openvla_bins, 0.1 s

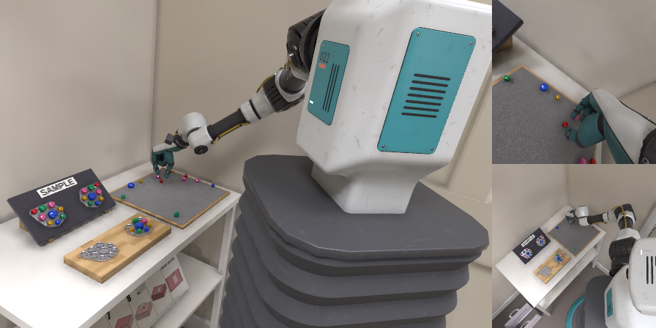R -292 31 1232, -15 92 38, -88 -29 37, 11, tips 15 28 125, 15 65 125, 6 44 75, -10 40 66, -21 39 60. Base. Camera 591, 15 -91 -38

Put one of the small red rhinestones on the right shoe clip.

128 128 129 129 127 126 29 128 128 128 128 128 128 128 128 128 128 128 128 128 128 128 128 128 128
